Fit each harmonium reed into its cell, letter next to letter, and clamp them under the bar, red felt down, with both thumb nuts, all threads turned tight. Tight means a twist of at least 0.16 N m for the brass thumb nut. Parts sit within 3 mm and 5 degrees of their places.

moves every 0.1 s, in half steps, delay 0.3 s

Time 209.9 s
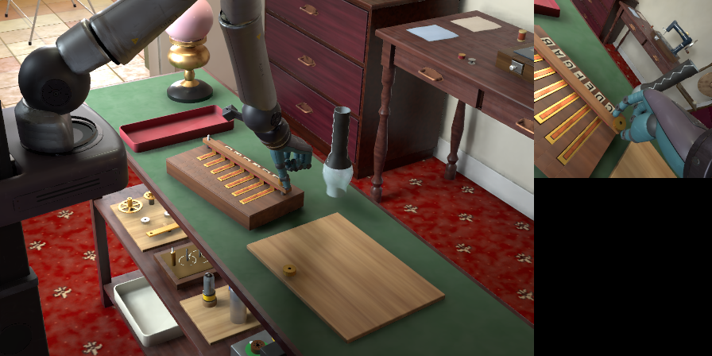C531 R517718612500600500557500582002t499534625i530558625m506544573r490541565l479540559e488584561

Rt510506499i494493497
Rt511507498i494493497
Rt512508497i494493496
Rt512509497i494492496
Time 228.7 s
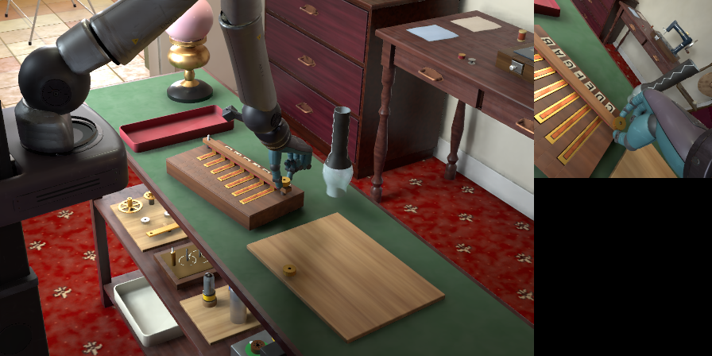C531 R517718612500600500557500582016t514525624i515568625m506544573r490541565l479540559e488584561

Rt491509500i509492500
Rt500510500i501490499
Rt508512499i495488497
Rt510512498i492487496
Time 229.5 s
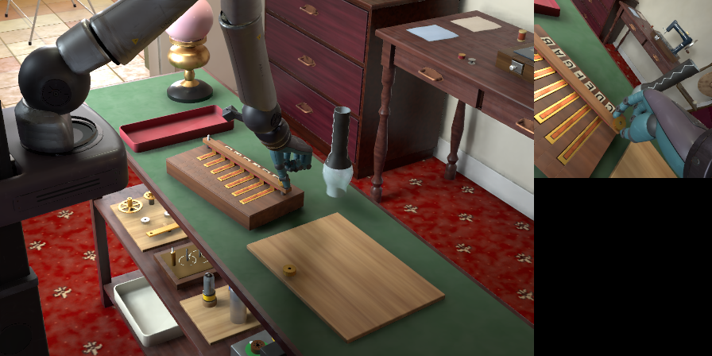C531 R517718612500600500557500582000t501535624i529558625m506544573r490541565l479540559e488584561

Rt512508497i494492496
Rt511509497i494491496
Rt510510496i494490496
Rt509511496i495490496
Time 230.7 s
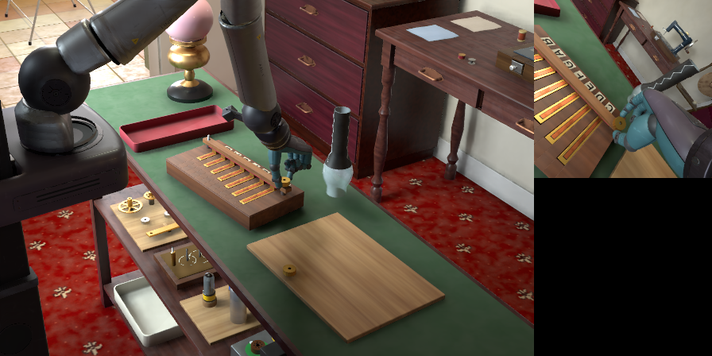C531 R517718612501600500557500582017t514524624i516568625m506544573r490541565l479540559e488584561

Rt496509500i504491500
Rt505512499i496489498
Rt510513499i493487497
Rt511507500i494491497
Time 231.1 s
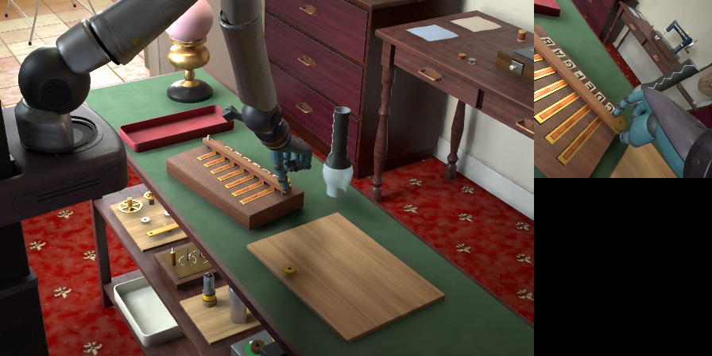C531 R517718612500600500557500582007t498531624i532561625m506544573r490541565l479540559e488584561

Ri495493497
Rt510505499i495493497
Rt510506498i494493496
Rt511507497i494493496
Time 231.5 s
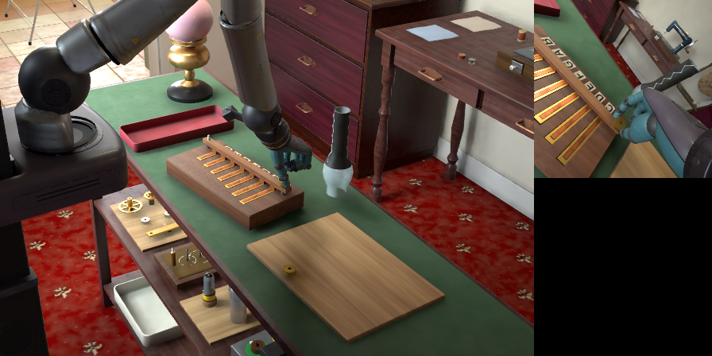C531 R517718612501600500557500582000t502535624i528557625m506544573r490541565l479540559e488584561

Rt512508497i494492496
Rt512509497i494492497
Rt511510497i495491497
Ri496490497
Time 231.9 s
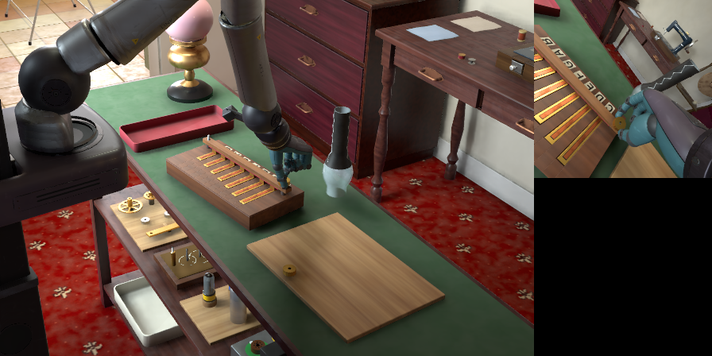C531 R517718612500600500557500582006t507531624i523561625m506544573r490541565l479540559e488584561

Rt503498500i496502500
Rt502495500i498505500
Rt501494500i500506500
Rt497496500i503504500
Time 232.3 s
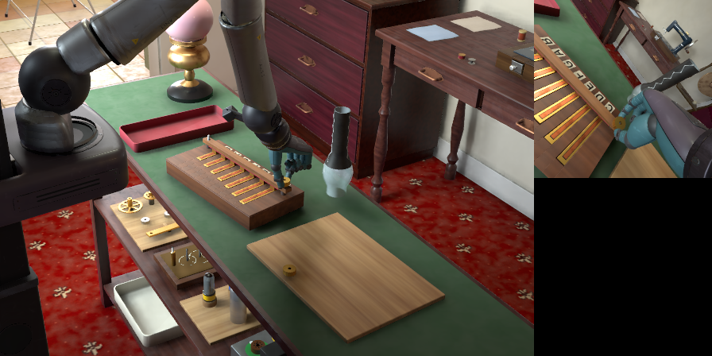C531 R517718612501600500557500582010t514529624i516563625m506544573r490541565l479540559e488584561

Rt490500500i509501500
Rt485505500i514496500
Rt486508500i514493500
Rt493509500i508492500
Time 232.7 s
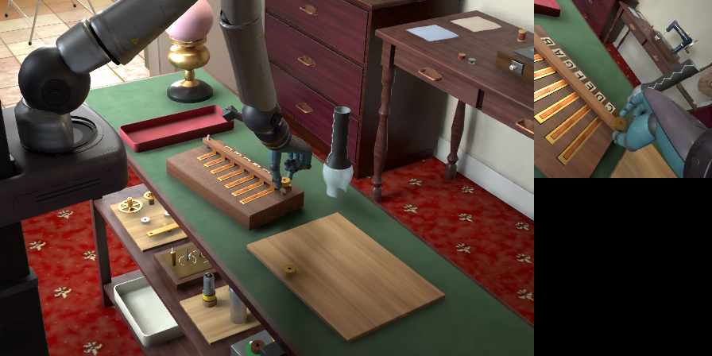C531 R517718612500600500557500582018t513523624i517569625m506544573r490541565l479540559e488584561

Rt502511499i499490498
Rt509513499i493487497
Rt510512498i493487496
Rt510506500i495492498
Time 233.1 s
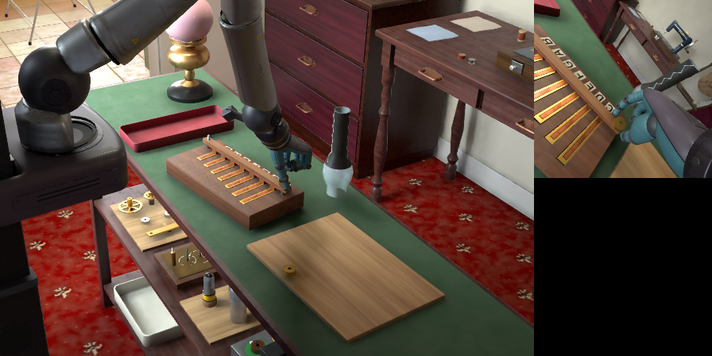C531 R517718612500600500557500582007t498531625i532561625m506544573r490541565l479540559e488584561

Rt510506499i495493497
Rt511506499i494493497
Rt511506498i493493496
Rt512507497i493493496
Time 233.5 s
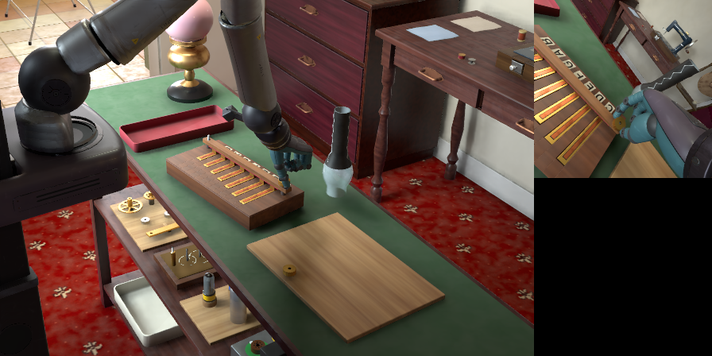C531 R517718612501600500557500582001t502535624i528557625m506544573r490541565l479540559e488584561

Rt512509497i493492496
Rt512510497
Ri496490497
Rt509512496
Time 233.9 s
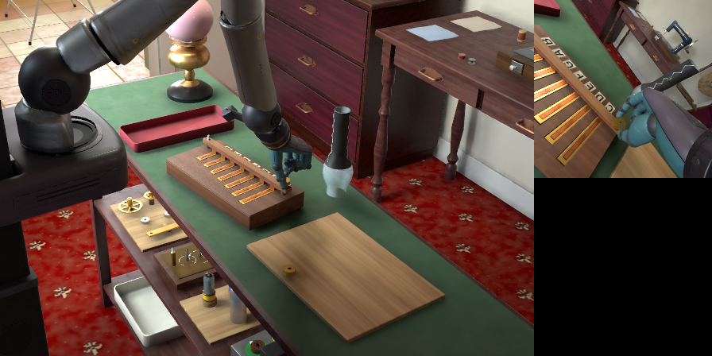C531 R517718612500600500557500582007t507530624i522561625m506544573r490541565l479540559e488584561

Rt503497499i498503500
Rt501494500i499506500
Rt499495500i502505500
Rt493498500i507502500
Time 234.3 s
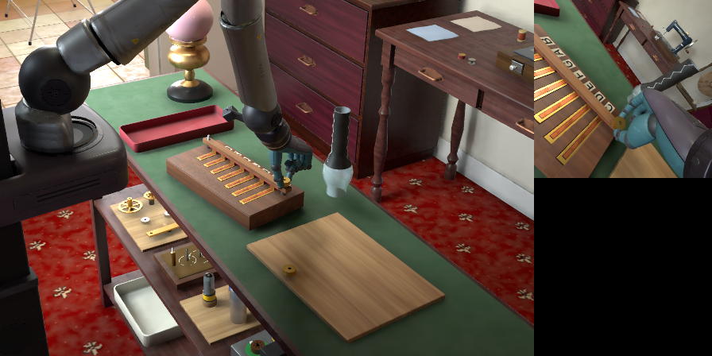C531 R517718612501600500557500582010t514528624i515564625m506544573r490541565l479540559e488584561

Rt487503500i512497500
Rt484507500i514493500
Rt489508500i510492500
Rt499510500i503491499
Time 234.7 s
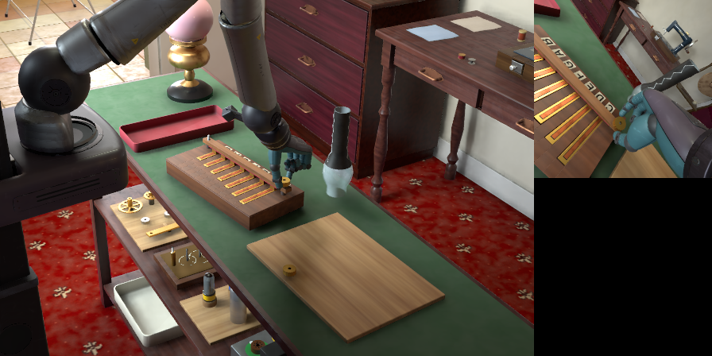C531 R517718612500600500557500582017t511524624i520568625m506544573r490541565l479540559e488584561

Rt507512499i496489497
Rt511513498i493488496
Rt510507500i494492498
Rt510506500
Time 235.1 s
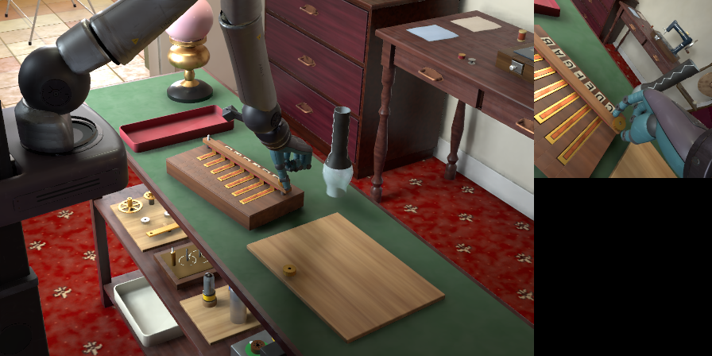C531 R517718612500600500557500582003t499533624i531559625m506544573r490541565l479540559e488584561

Rt511506499i494493497
Rt511507498i494492496
Rt511508497i493492496
Rt511509497i493492496
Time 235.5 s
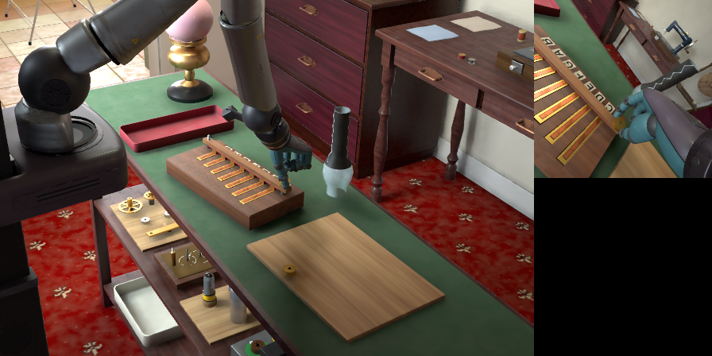C531 R517718612501600500557500582003t503534625i528558625m506544573r490541565l479540559e488584561

Rt511510496i494491496
Rt510511496i496490496
Ri497489497
Rt502498500i497502500
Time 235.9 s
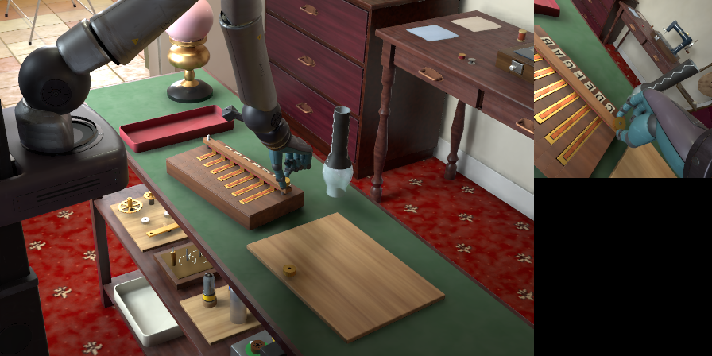C531 R517718612501600500557500582008t509530625i521562625m506544573r490541565l479540559e488584561

Rt501495500i499506500
R498498500t499494500
Rt495496500i504504500
Rt489500500i510499500
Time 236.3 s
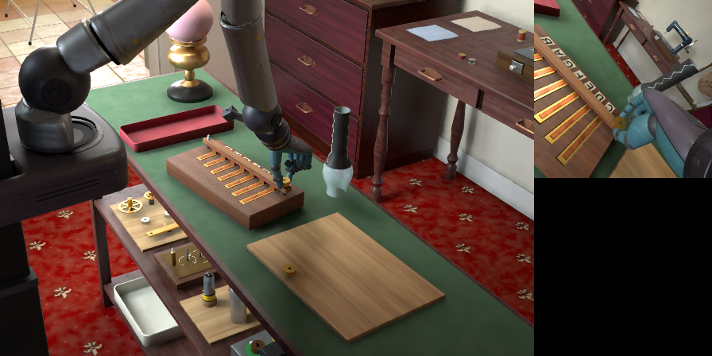C531 R517718612501600500557500582011t515528624i515564625m506544573r490541565l479540559e488584561

Rt485506500i515495500
Rt486508500i513492500
Rt494509500i506492500
Rt504511499i498489498
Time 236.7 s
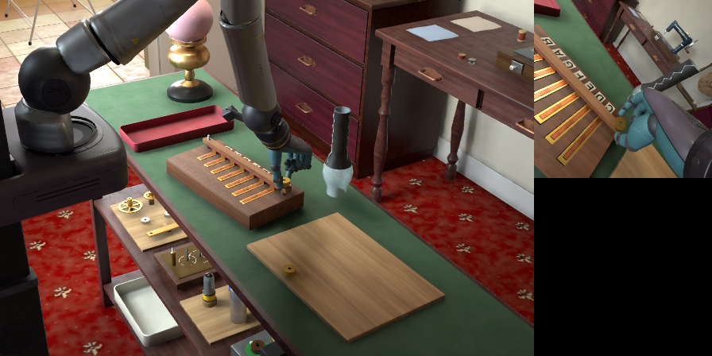C531 R517718612500600500557500582017t508524624i522568625m506544573r490541565l479540559e488584561

Rt510513499i493487497
Rt511508499i493490497
Rt510506500
Rt510506499i495493497
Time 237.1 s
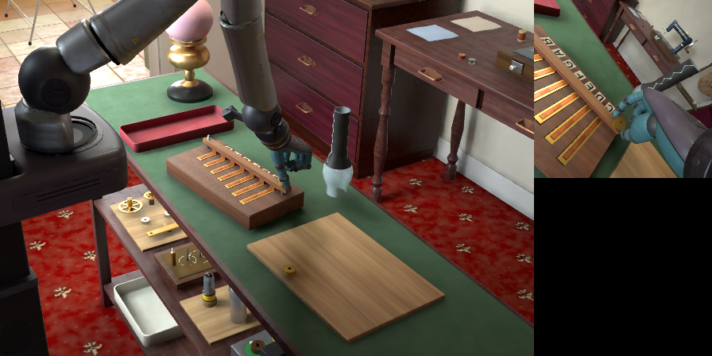C531 R517718612500600500557500582000t501535624i530557624m506544573r490541565l479540559e488584561

R498500498t511506499i495493497
Rt511507497i494493496
Rt512508497i494493496
Rt512509497i494492496
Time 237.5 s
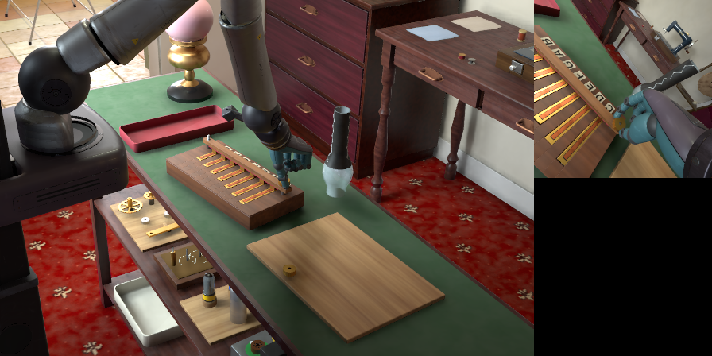C531 R517718612501600500557500582002t503533624i527558625m506544573r490541565l479540559e488584561

Rt511510497i494491497
Rt510511497
Rt505498500i496502500
Rt502496500i498504500
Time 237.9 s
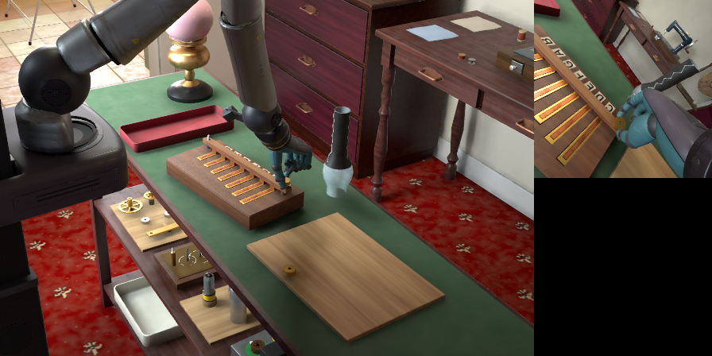C531 R517718612501600500557500582008t509530624i521562625m506544573r490541565l479540559e488584561

Rt501494500i499506500
Rt498496500i502504500
Rt492499500i508501500
Rt486504500i513496500
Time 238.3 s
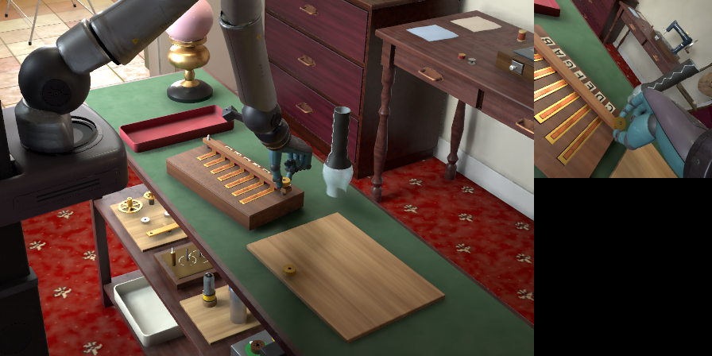C531 R517718612500600500557500582013t514526624i515565625m506544573r490541565l479540559e488584561

Rt485508500i514493500
Rt491509500i509492500
Rt500510500i501491499
Rt508512499i494488497
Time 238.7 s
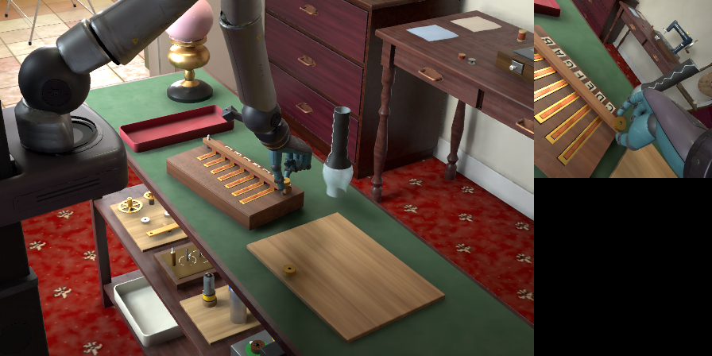C531 R517718612500600500557500582015t504525625i526566625m506544573r490541565l479540559e488584561

Rt510512498i492488496
Rt510506499i494492497
Rt510506499
Rt511506499i495493497
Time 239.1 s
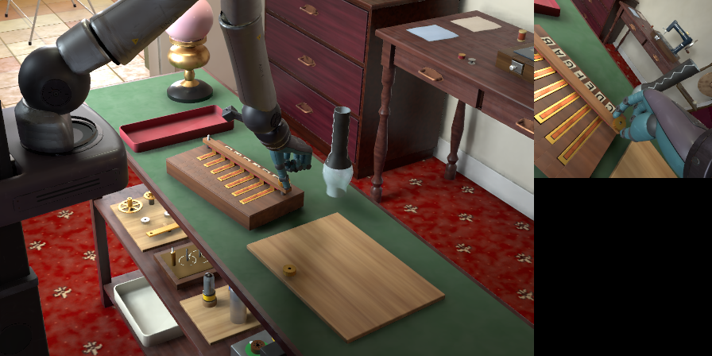C531 R517718612500600500557500582000t501535625i529557625m506544573r490541565l479540559e488584561

Rt511507498i494493497
Rt512508497i494493496
Rt512509497i494492496
Rt512510496i495491496
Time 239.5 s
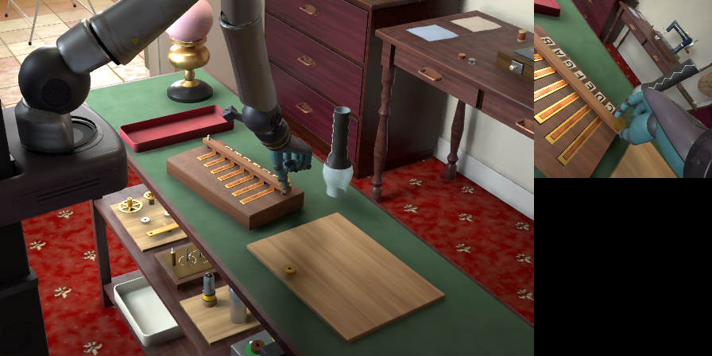C531 R517718612501600500557500582004t504533624i526559625m506544573r490541565l479540559e488584561

Ri496490497
Rt509512497i497489497
Rt503498500i497503500
Rt502495500i499505500
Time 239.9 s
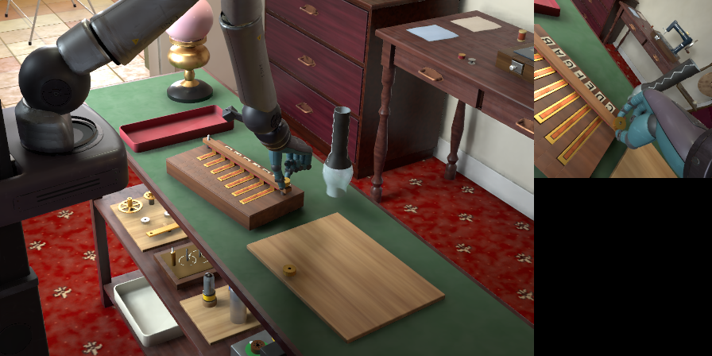C531 R517719612500600500557500582010t511529624i519563625m506544573r490541565l479540559e488584561

Rt499495500i501505500
Rt495497500i506503500
Rt488502500i512499500
Rt485506500i515494500
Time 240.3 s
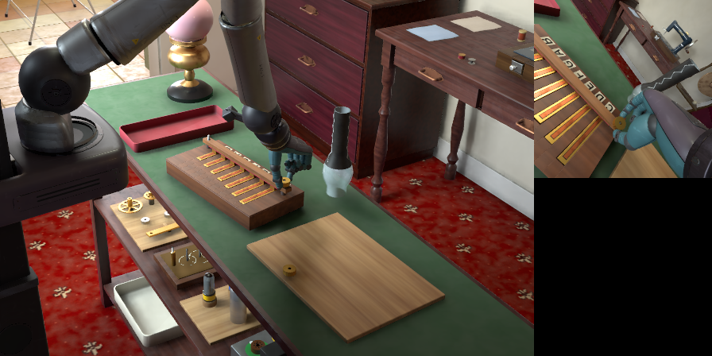C531 R517718612501600500557500582015t515525624i515567625m506544573r490541565l479540559e488584561

Rt488509500i511492500
Rt496509500i504491499
Rt505512499i496489498
Rt510513499i493487497
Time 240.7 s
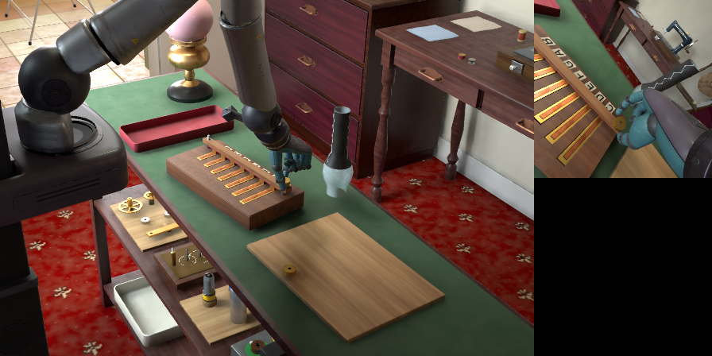C531 R517718612500600500557500582013t501527624i529565625m506544573r490541565l479540559e488584561

Rt511507499i494491497
hold
Rt511506499i495493497
Rt511507498i494493496
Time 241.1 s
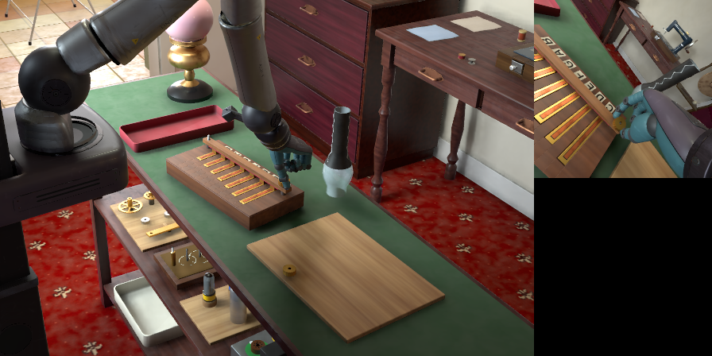C531 R517718612500600500557500582000t501535624i529557625m506544573r490541565l479540559e488584561

Rt511508497i493493496
Rt511508497i493492496
Rt511509497i494491497
Rt510511497i495490497
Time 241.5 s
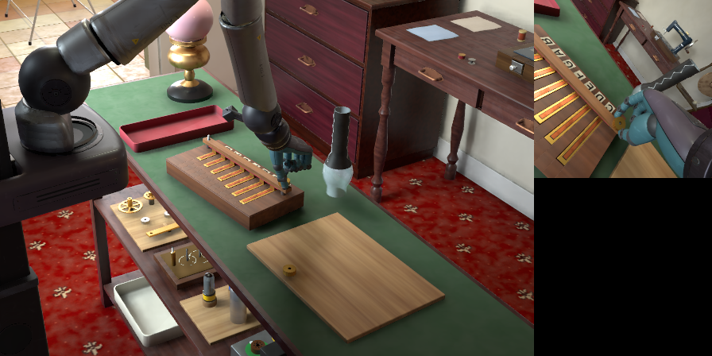C531 R517718612500600500557500582006t506531624i525560625m506544573r490541565l479540559e488584561

Rt509512497i496490497
Rt503498500i496502500
Rt501495500i498505500
Rt500494500i500506500
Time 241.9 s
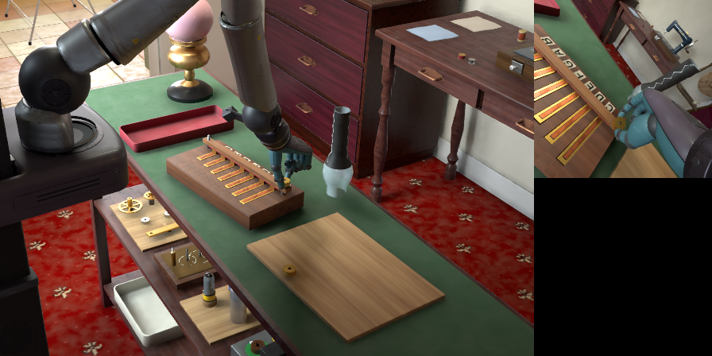C531 R517718612501600500557500582009t513529624i518563625m506544573r490541565l479540559e488584561

Rt497496500i504504500
Rt491500500i510500500
Rt486505500i514495500
Rt485508500i513493500
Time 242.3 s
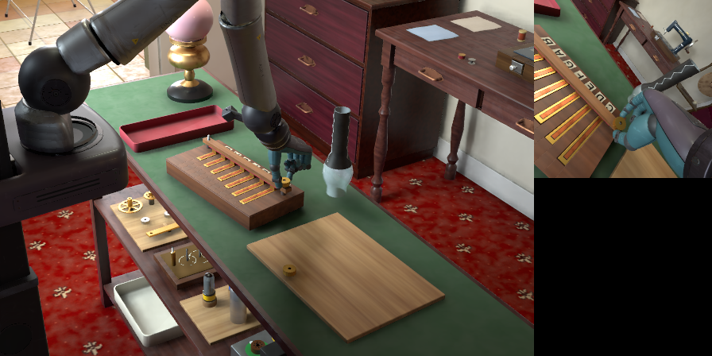C531 R517718612500600500557500582017t514524624i516569625m506544573r490541565l479540559e488584561

Rt492509499i507492499
Rt502510499i499490498
Rt509512499i493488497
Rt510511499i493488497
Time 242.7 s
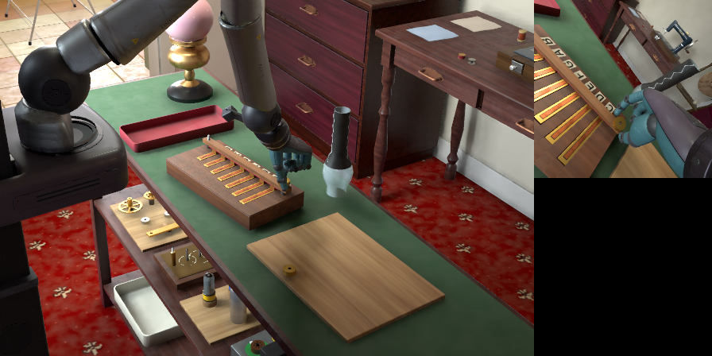C531 R517718612500600500557500582008t498530625i532562625m506544573r490541565l479540559e488584561

Rt510506500i495493498
hold
Rt511505499i495494497
Rt511506498i494493497
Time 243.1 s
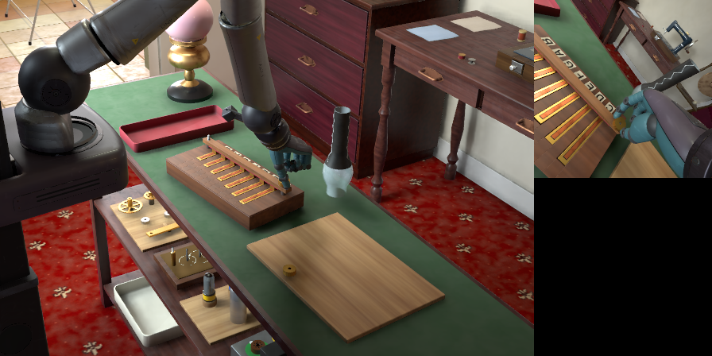C531 R517718612501600500557500582000t501535624i528557625m506544573r490541565l479540559e488584561

Rt512507497i493493496
Rt512508497i493492496
Rt512509497
Rt512510497i496491497
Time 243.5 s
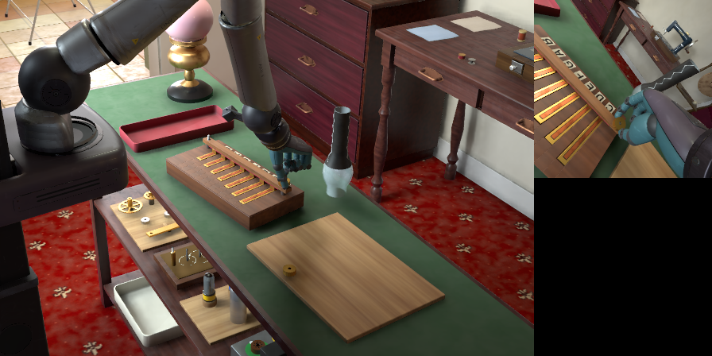C531 R517718612500600500557500582004t505532624i525560625m506544573r490541565l479540559e488584561

hold
Rt506496500i497505500
Rt505494500i498507500
Rt502494500i500506500
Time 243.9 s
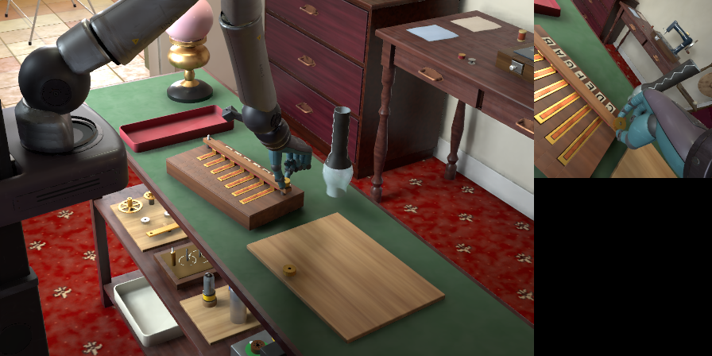C531 R517718612501600500557500582009t510529624i518562625m506544573r490541565l479540559e488584561

Rt493497500i506503500
Rt487502500i512497500
Rt485507500i515493500
Rt489509500i510492500
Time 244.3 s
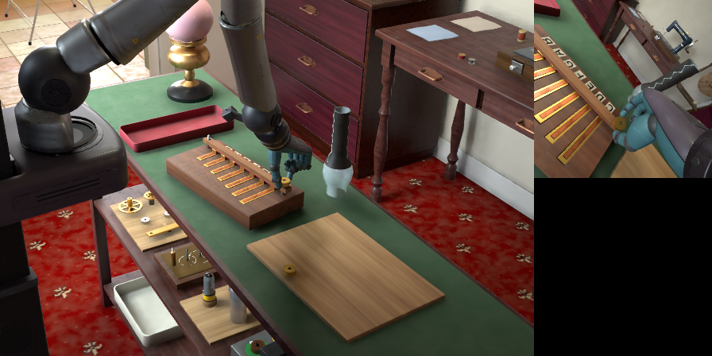C531 R517718612500600500557500582017t514524624i516568625m506544573r490541565l479540559e488584561

Rt498510500i502491499
Rt506512500i495489498
Rt511513499i493487497
Rt511507500i495492498
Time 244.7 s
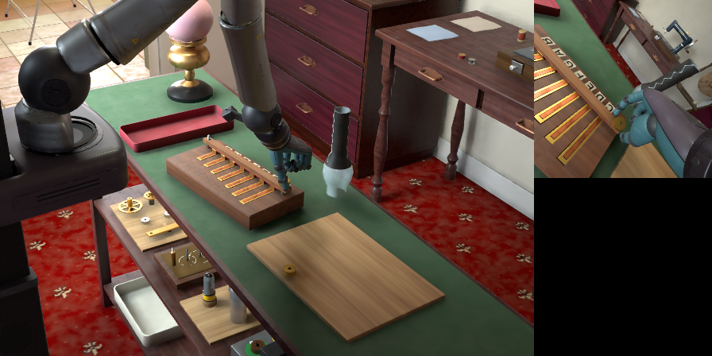C531 R517718612500600500557500582008t498530624i532562625m506544573r490541565l479540559e488584561

Rt510506499i495493497
Rt510505499i494493497
Rt511506498i494493496
Rt513506498i494493497
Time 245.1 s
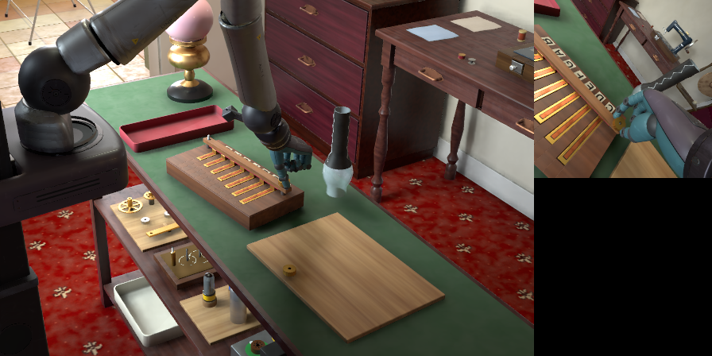C531 R517718612501600500557500582000t502535624i528557625m506544573r490541565l479540559e488584561

Rt514507497i494493496
Rt515507498i494492497
Ri494492497
Rt515510498
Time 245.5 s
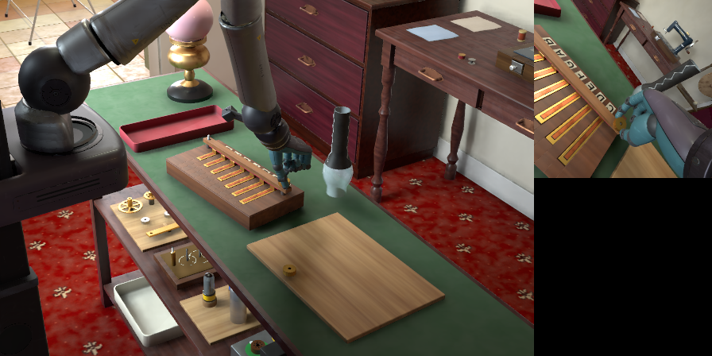C531 R517718612500600500557500582003t503533623i524559625m506544573r490541565l479540559e488584561

Rt511496501i496505500
Rt511494501i498508500
Rt510494501
Rt500497500i504505500
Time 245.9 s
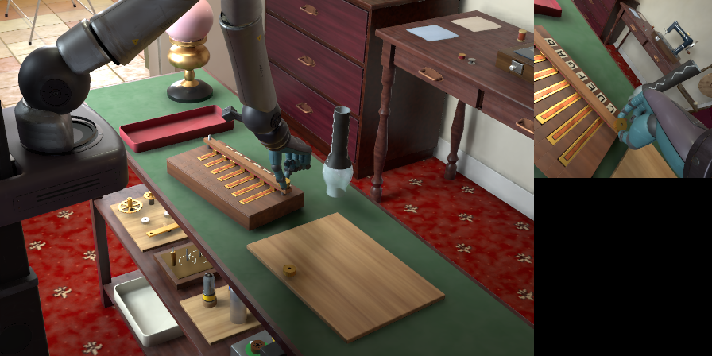C531 R516719612500600500556500583008t504530623i517561625m506544573r490541565l479540559e488584561

Rt490501500i510499501
Rt485505500i514495501
Rt486508500i513492500
Rt494509500i505491499
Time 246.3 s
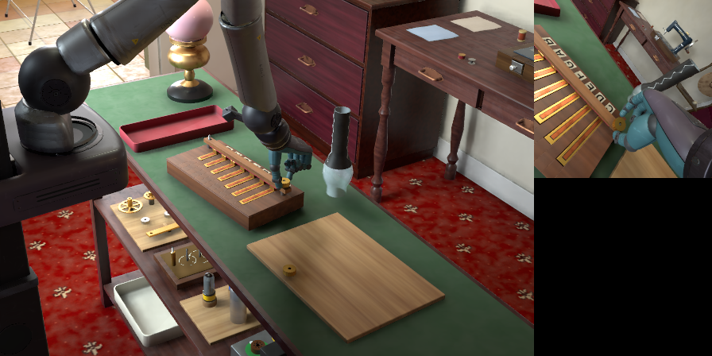C531 R517718612500600500557500582018t513524624i518569625m506544573r490541565l479540559e488584561

Rt503511500i497489498
Rt510513499i493487497
Rt512508499i494491497
hold
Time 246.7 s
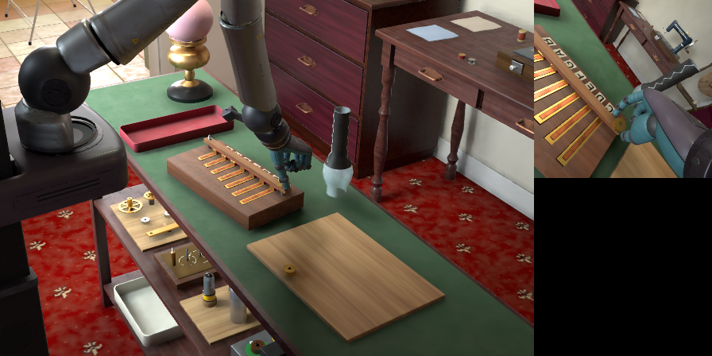C531 R517718612500600500557500582005t498531624i531560625m506544573r490541565l479540559e488584561

Rt511507499i495494497
Rt511507498i495494497
Rt512508498i494494497
Rt514508498i494494497
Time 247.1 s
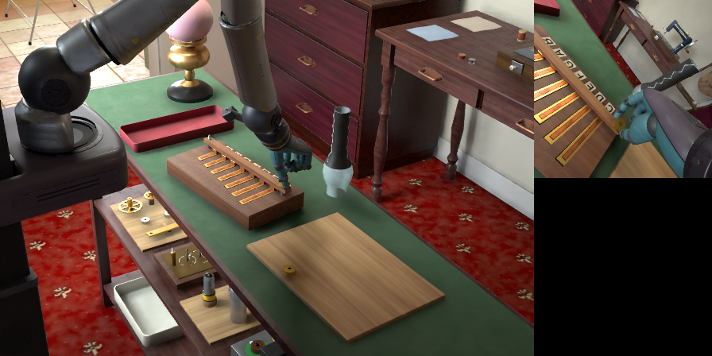C531 R517718612500600500557500582002t502533624i527557625m506544573r490541565l479540559e488584561

Rt515508498i494494497
R500498498t515509497i494493497
Rt515510497
Rt512510498i497492497
